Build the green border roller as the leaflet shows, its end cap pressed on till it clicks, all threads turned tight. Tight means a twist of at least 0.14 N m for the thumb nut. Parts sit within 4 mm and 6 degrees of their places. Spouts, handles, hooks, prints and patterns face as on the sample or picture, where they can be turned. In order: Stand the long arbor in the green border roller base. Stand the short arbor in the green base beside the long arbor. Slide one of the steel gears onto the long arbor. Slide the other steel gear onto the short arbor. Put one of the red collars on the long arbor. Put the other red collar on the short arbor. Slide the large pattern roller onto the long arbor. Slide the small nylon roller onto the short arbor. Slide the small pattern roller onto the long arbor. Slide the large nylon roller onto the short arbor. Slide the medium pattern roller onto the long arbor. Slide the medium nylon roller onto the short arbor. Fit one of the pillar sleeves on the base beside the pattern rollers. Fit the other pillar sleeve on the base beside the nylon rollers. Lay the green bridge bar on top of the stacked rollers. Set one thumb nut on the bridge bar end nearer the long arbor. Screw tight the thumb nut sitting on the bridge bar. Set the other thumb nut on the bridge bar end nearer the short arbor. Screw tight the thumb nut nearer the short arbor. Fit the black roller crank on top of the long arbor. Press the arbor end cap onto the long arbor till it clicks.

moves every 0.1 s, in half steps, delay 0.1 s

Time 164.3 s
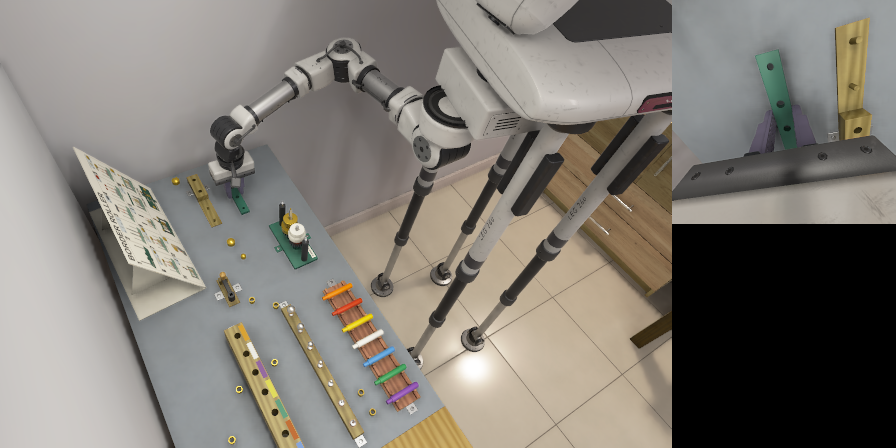C554 R454767459500600500413500451024e524687514

R500456500
R500426500
R504408498
R517404487
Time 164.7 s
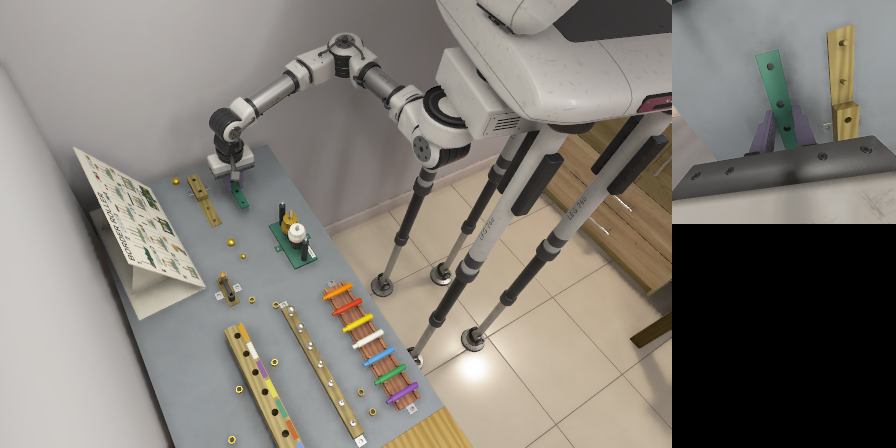C554 R454755459500600500413500451024e525680514

R534412474
R554432458
R567452447e515476507
R575464442500498500500
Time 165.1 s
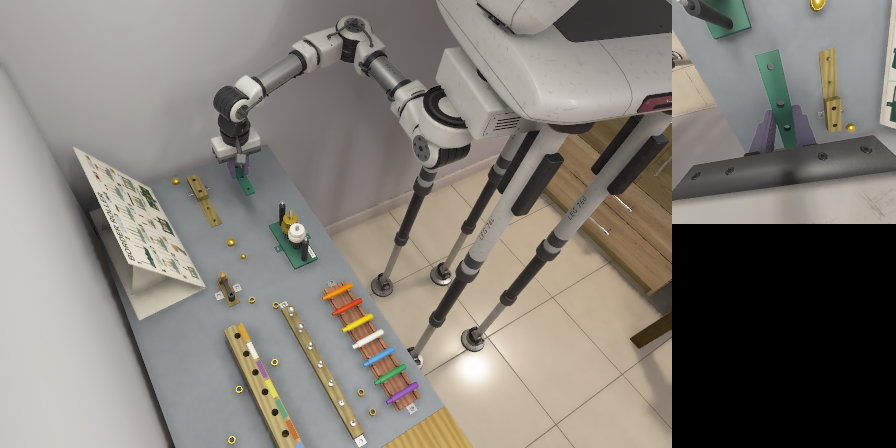C554 R461740454500600500413500451024e527672515

R578468440
R579468438
R577468439
R578470437499498497500
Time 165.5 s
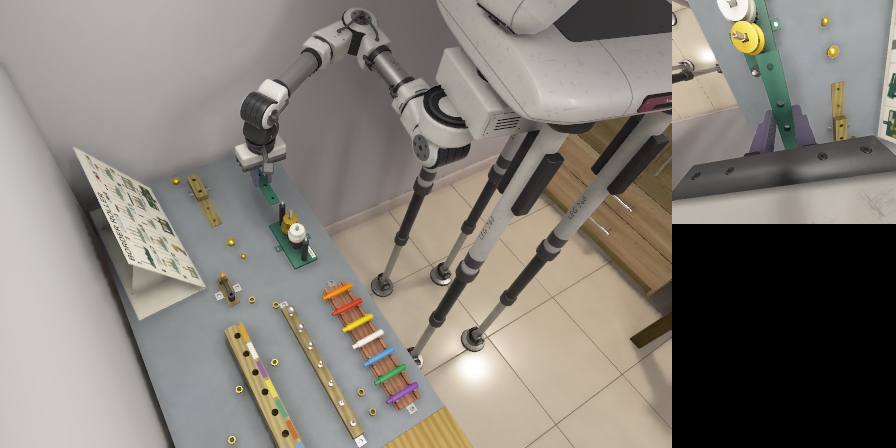C554 R478732441500600500414500450024e529667516

R578470437
R577472439
R571478445
R550502460
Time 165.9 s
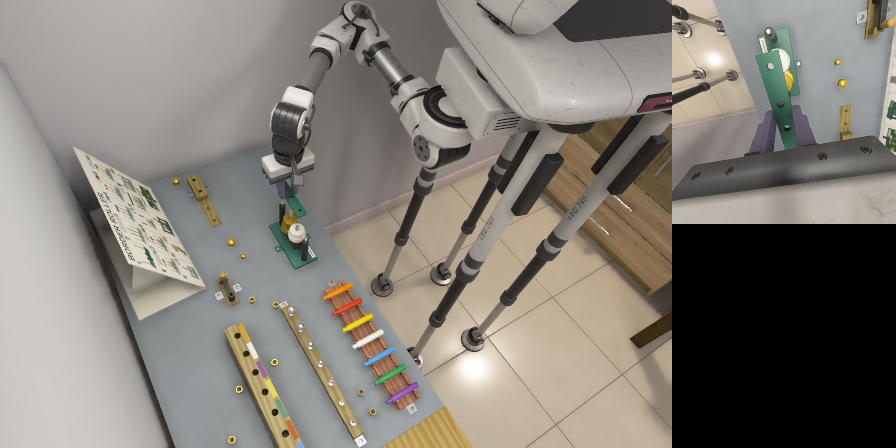C554 R495726428500600500414501449024e527662512

R525522478
R511526490
R502516497
R500508500
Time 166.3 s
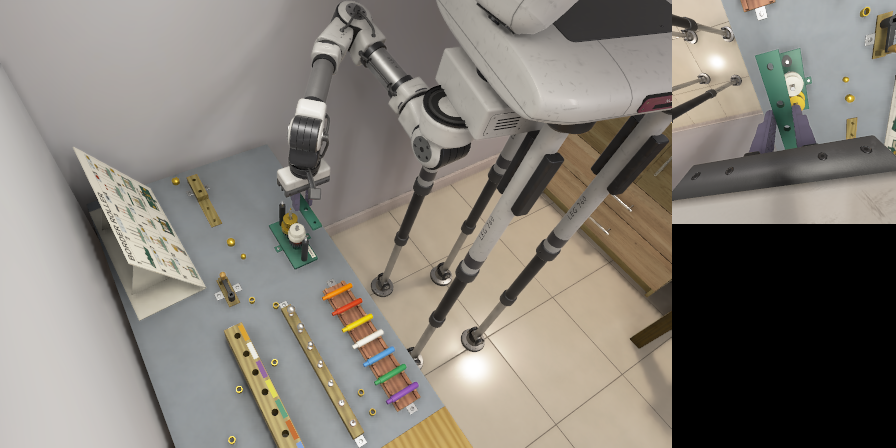C554 R502728422501600500414501449024e524661510

R500504500
R500502500
hold
hold
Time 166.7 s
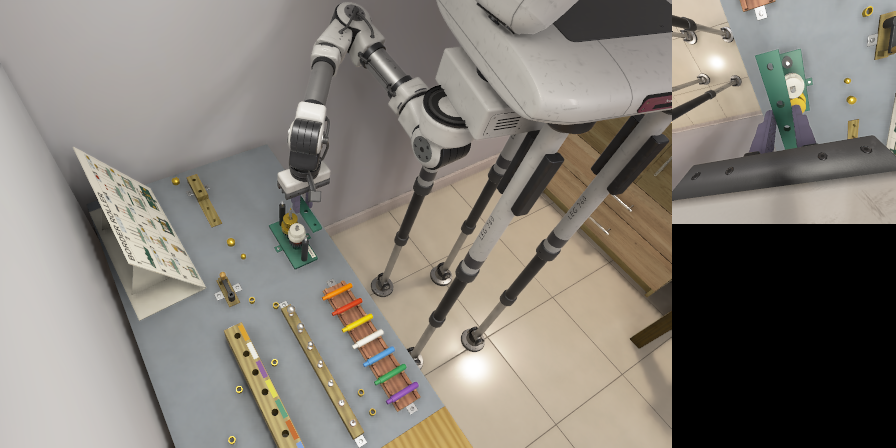C554 R503730422501600500414501449024e523662510

R488506497
R478512494
R478514494
R484514495499498502500
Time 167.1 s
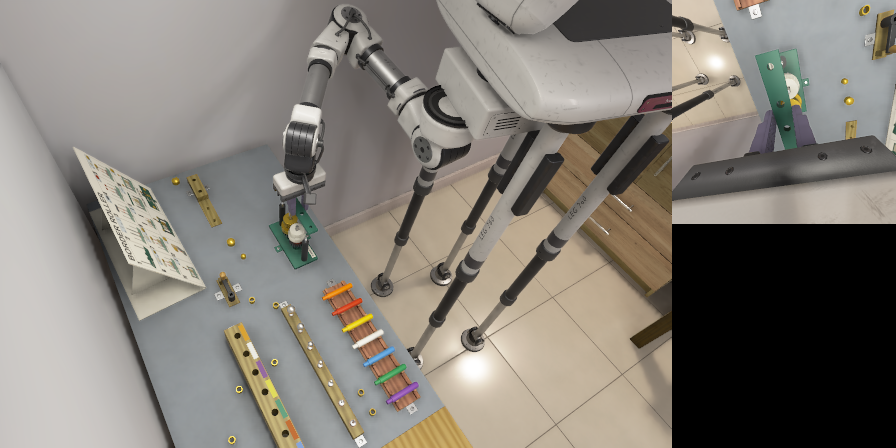C554 R499732421501600500414501449024e522663509

R491514499
R496516500
R498518499
R501518498
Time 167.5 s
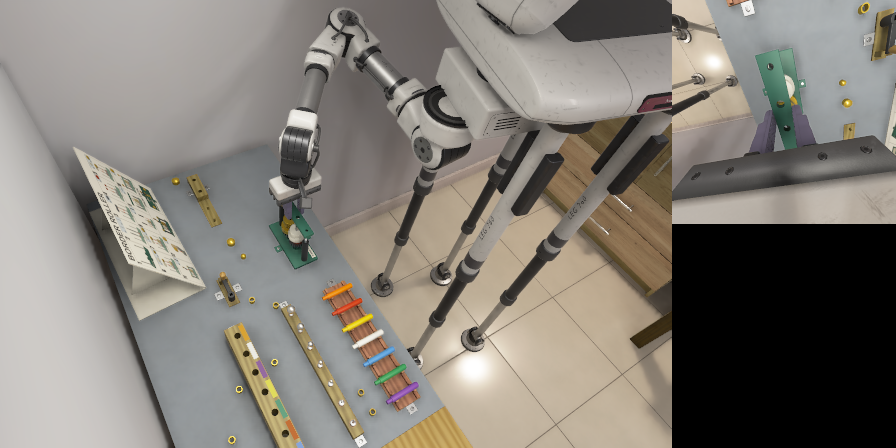C554 R498735421500600499414500448024e520665508

R503516499
R500516500
R500514500
R500510500
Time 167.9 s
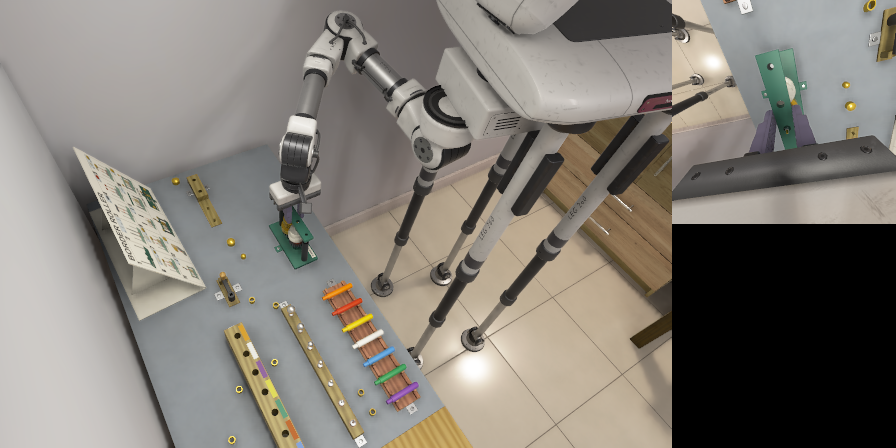C554 R498740421500600499414500448024e519667508

R500508500
R500508500
R500510500
R500510500
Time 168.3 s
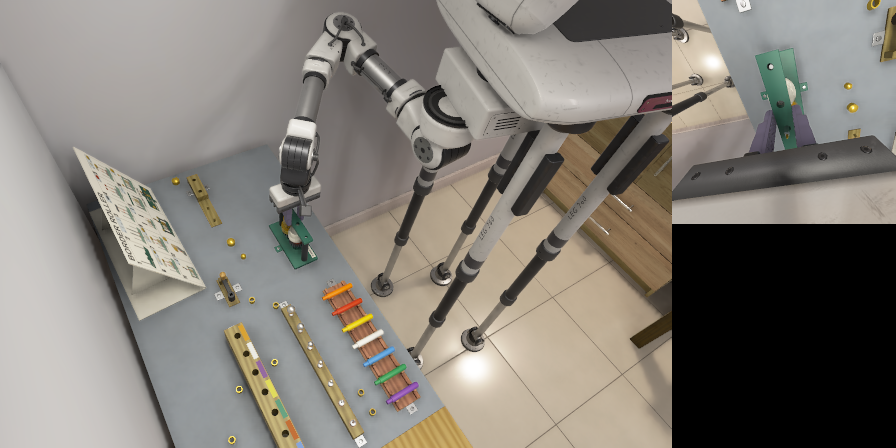C554 R498741421500600499414500448024e519667508

hold
hold
hold
R500506500
R500512500
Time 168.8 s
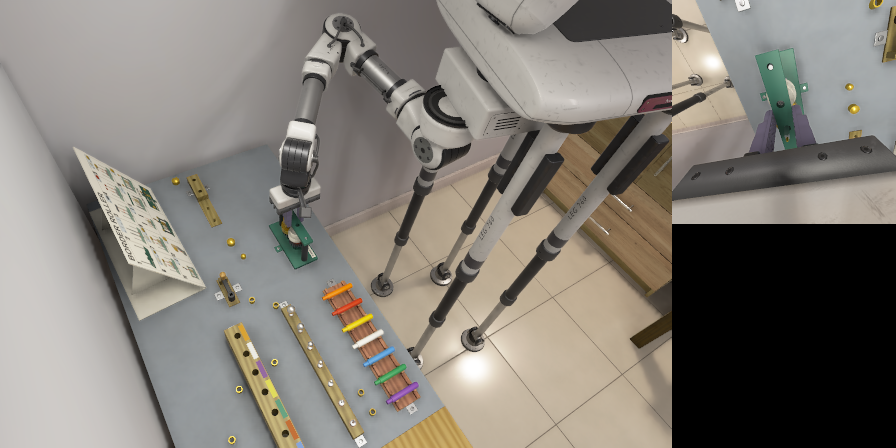C554 R498743421500600499414500448024e519668508

hold
R500502500
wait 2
R500502500500500500510
R500500500500500500509
hold
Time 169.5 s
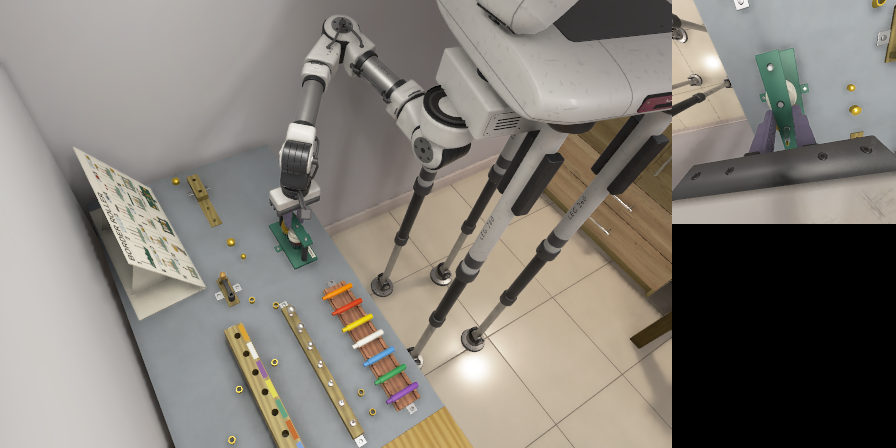C554 R498744421500600499414500448024e518669508

hold
hold
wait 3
R502478501
R499456502
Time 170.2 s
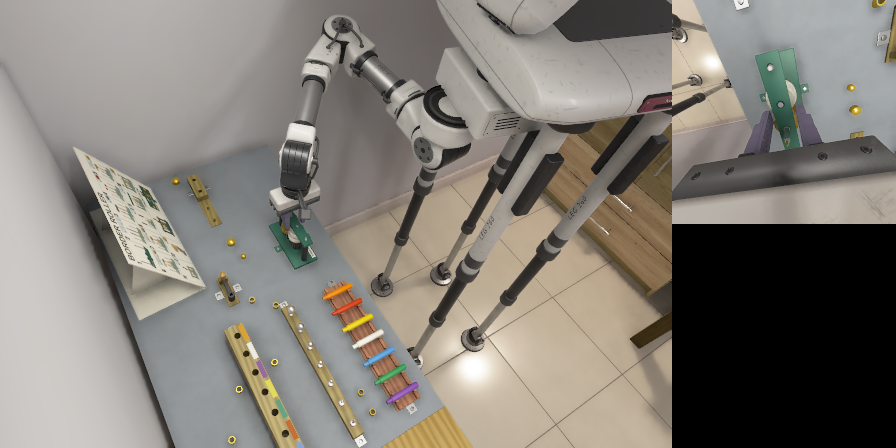C554 R498744421500600499414500448033e518669508

R486434508500498500500
R472424516502496501504
R445454530503490502500
R420494543503486502500
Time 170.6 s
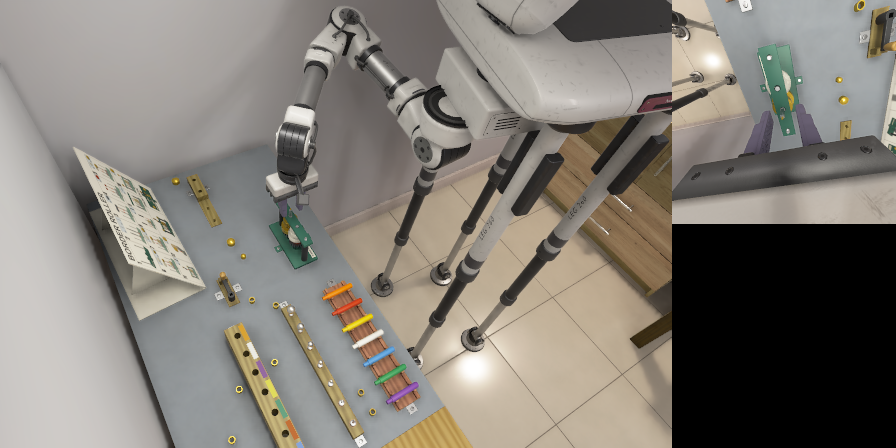C554 R495731423500600500415500447033e522663509

R410518548504486500500
R409526550505484503500
R410530548506484506500
R410530548504484505500
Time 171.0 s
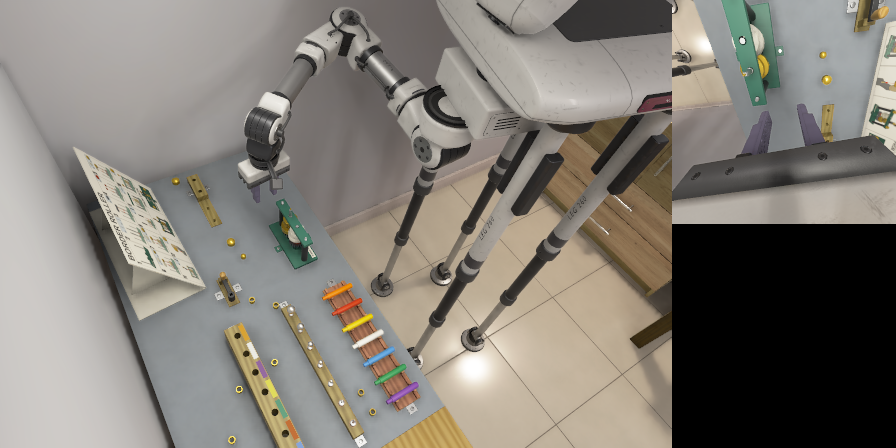C554 R476733432499600503422500438037e522665510

R408530547504484505500
R408530547504484505500
R410530548504484505500
R410530548504484505500
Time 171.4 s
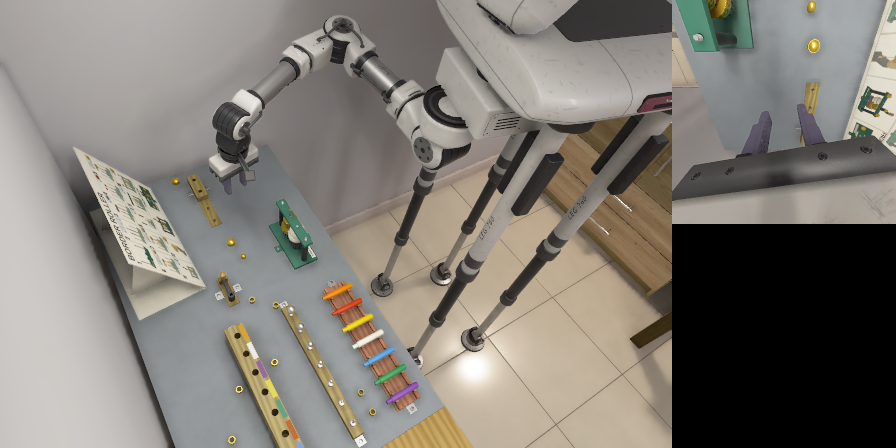C554 R457739443495600505430500429037e518670508

R408530547506484506500
R408530547506486506500
R408528547503484507500
R408530547503484507500
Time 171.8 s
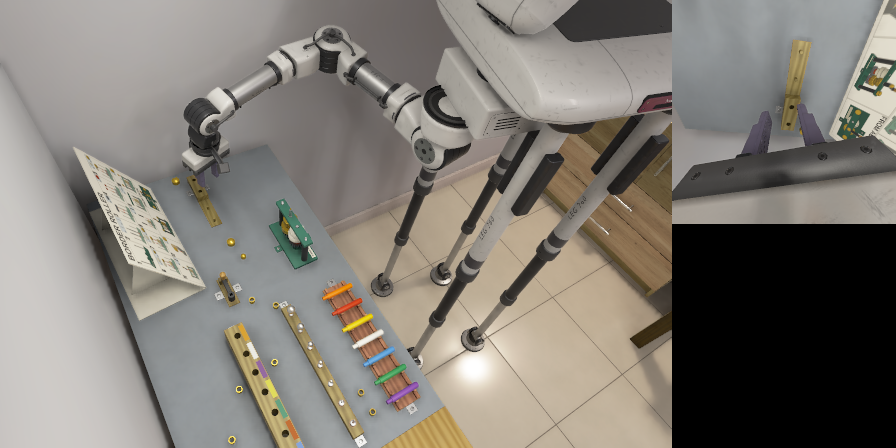C554 R437745453492599507438501421037e513675504

R409528546503484507500
R414528541503486507500
R433524534502488504500
R453520523502492504500
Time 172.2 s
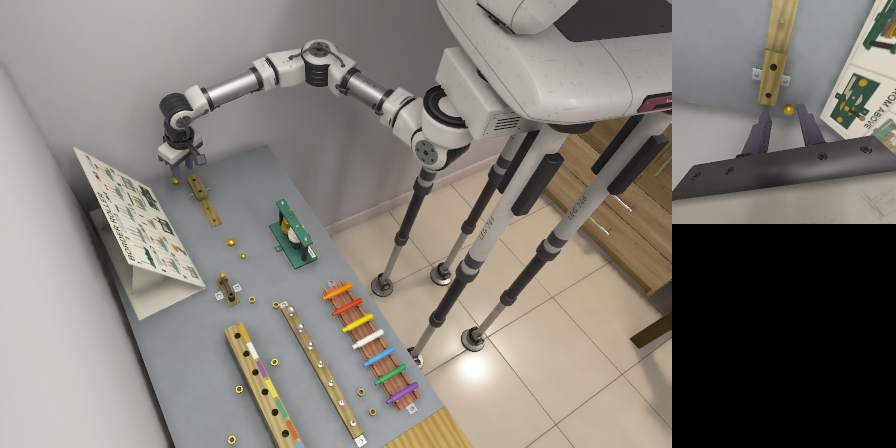C554 R416752464487599508449500414037e505682495

R475516511
R491514504
R498510499
R498506499
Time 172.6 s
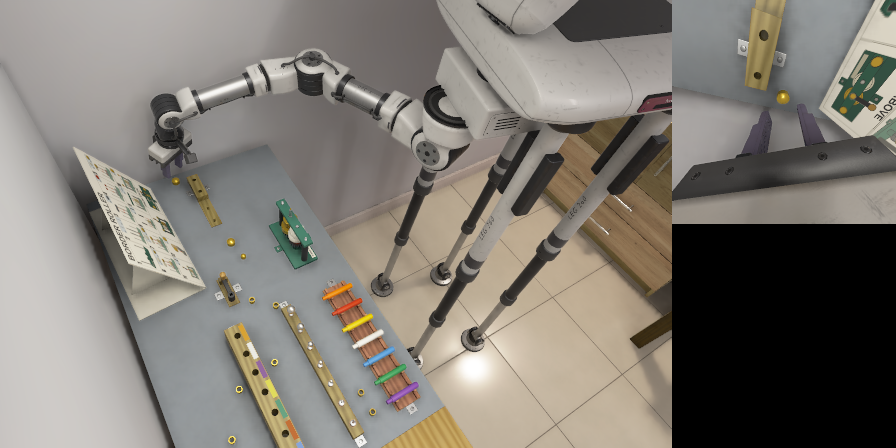C554 R411755467486599508451500413037e504684493

hold
hold
hold
R500506500500504500500
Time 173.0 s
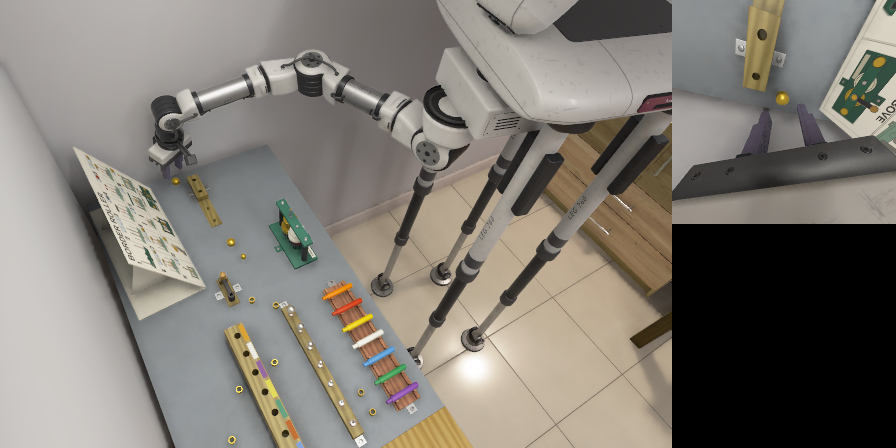C554 R411756466485599508451500413037e503684493

R500516500500512500500
R500524500500520500500
R499528502500524500500
R499530502500518500500
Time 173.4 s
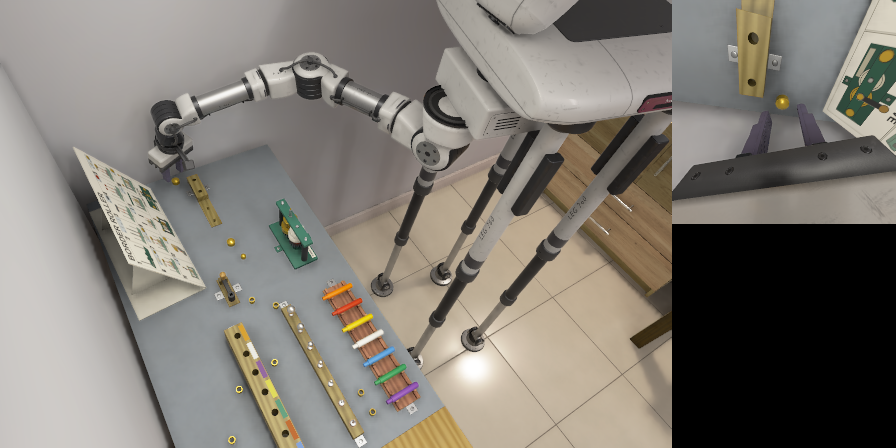C554 R411760466486599510442500419037e503686492

R500530500500510500500
R500522500
R500512500500502500463
R500508500
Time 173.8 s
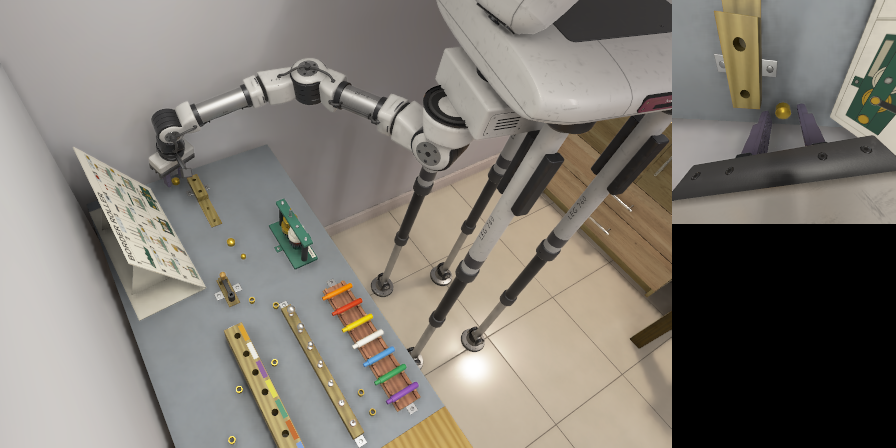C554 R411765467487599511436500423037e502689490

hold
hold
hold
hold
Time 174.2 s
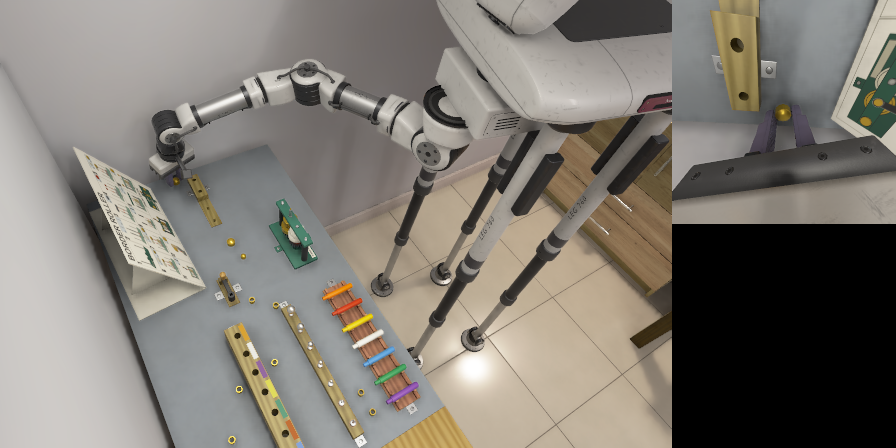C554 R411766467487599511436500423020e502689490

hold
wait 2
R503478499
R509452496500502500500
R529432487500506500500
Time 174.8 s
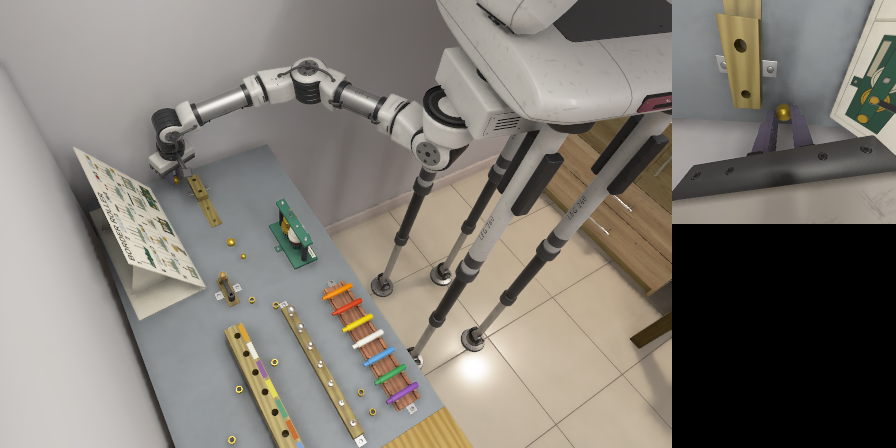C554 R411763466487599511436500423020e502688491

R554426477500512500500
R577438469500518500500e538460546
R593456463500520500500
R599466460499522497500
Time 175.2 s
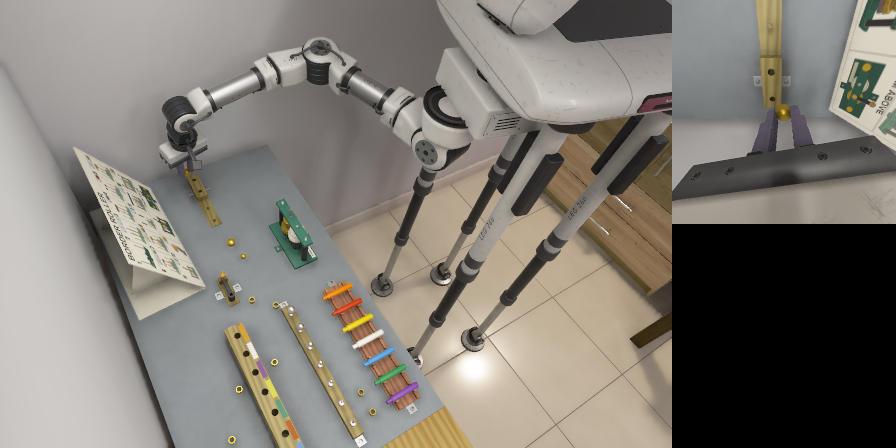C554 R425749461488598512428500430020e508679498

R602468459499522497500
R600468458498522499500
R600468458498522499500
R600468458499522497500
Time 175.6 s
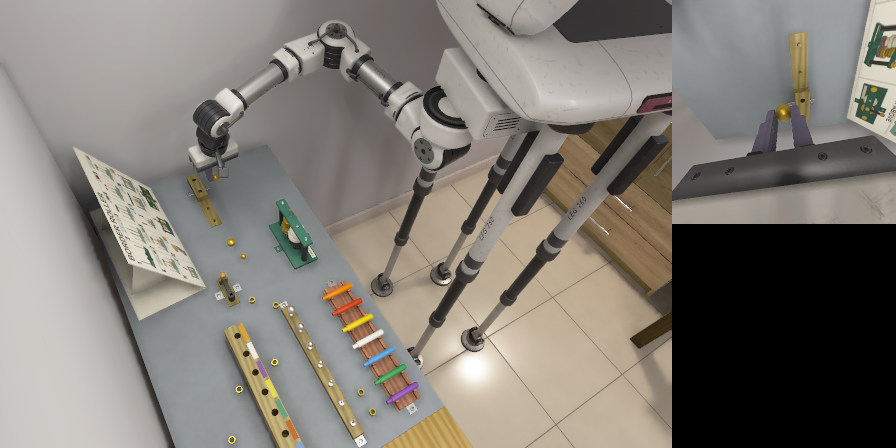C554 R446742452490599514418499443020e516672506

R600468458501522498500
R602468459501524498500
R600466458498524499500
R600468458498522499500
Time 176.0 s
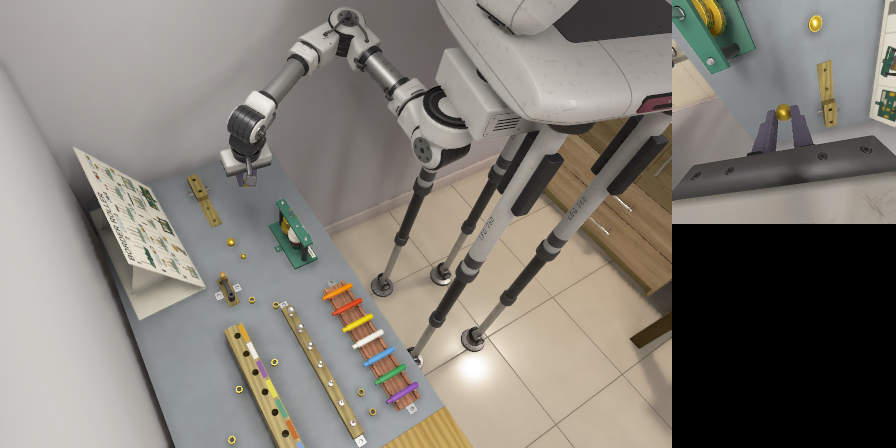C554 R468735443493598516409500457020e521665509

R597470460498520499500
R581478467501518498500
R559490475501514498500
R533504485498508499500
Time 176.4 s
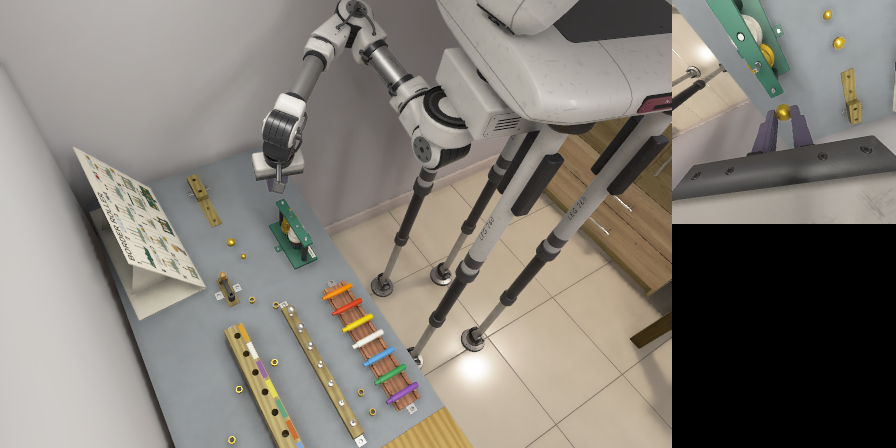C554 R487729436495598517404500471020e524659509

R511510493
R501510498
R500508500
hold
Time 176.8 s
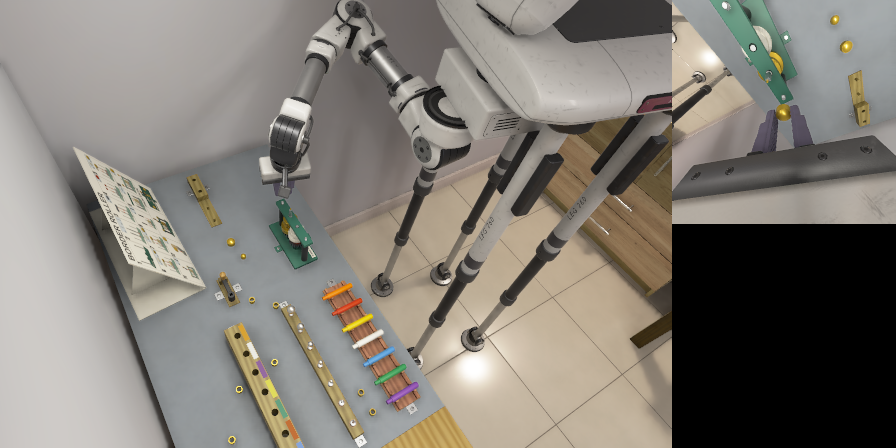C554 R490731435496599516404500473020e524659509

hold
hold
R498510499e495514501
R497522501e490518497
R499528502
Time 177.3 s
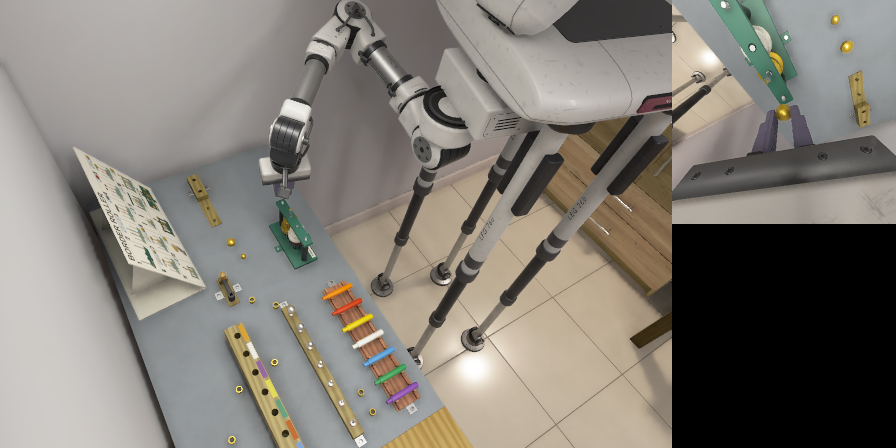C554 R490732435496599516404500473020e523660509

R499524502
R500520500
R500516500
R501512498
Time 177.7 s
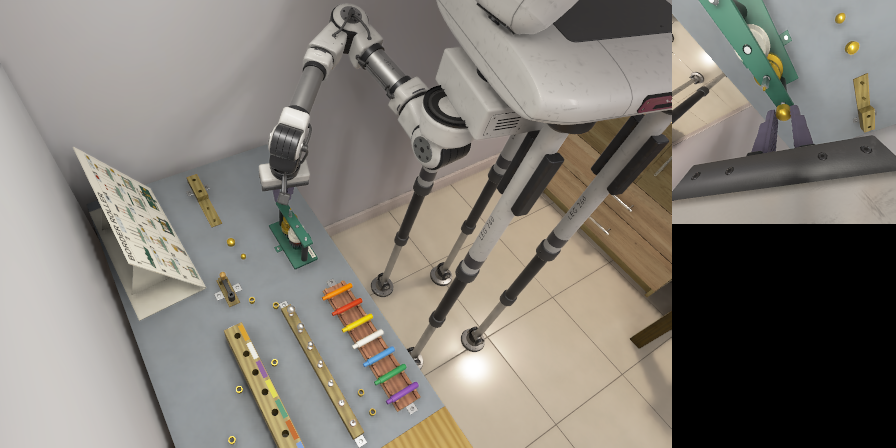C554 R489738435496599516404500473020e522663509

R501508498
R500508500
R500508500
hold
